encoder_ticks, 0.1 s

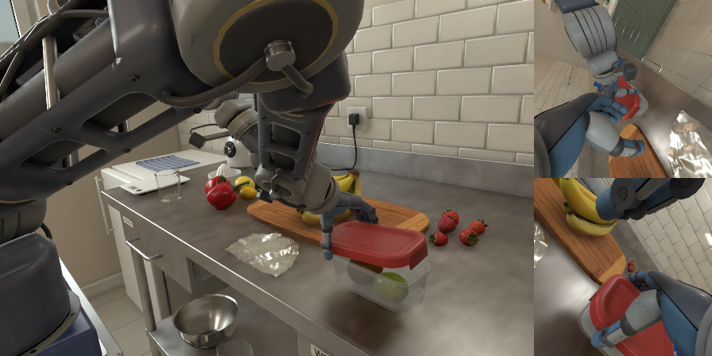R joints -114 -64 -114 128 35 -43 -85, 694 -221 82, 19 -4 -98, 98 4 19, 81, tips 14 -11 102, 18 95 100, 4 94 103, -10 94 99. L joints 31 48 68 116 -54 18 -25, 645 -99 169, 25 2 -97, -9 100 0, 51, tips 12 -7 105, 18 -71 105, 3 -71 105, -10 -71 102. Torso joints 638. Camera 224 -598 370, 60 75 -27, 76 -64 -8
750,1323,746,3504,2452,1561,1075,81,14,-11,102,18,95,100,4,94,103,-10,94,99,2398,2593,2822,3365,1430,2249,1768,51,12,-7,105,18,-71,105,3,-71,105,-10,-71,102,638

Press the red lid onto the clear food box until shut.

749,1306,735,3499,2433,1557,1077,78,11,37,101,17,58,104,5,69,104,-9,84,103,2397,2594,2822,3365,1430,2249,1768,51,12,-7,105,18,-71,105,3,-72,105,-10,-71,102,638
